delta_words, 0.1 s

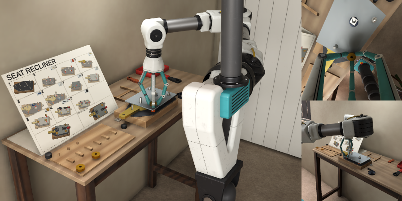R 17 639 1274, 1 100 0, 86 -1 -51, 23, tips 0 -18 198, 15 10 199, -15 10 198. Base. Camera 708, 0 44 90, 100 -1 0

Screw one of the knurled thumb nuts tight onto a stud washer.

R left 1 up 1 near 1 cw 38 close 15t500517494i476487489m521483490 B500500500
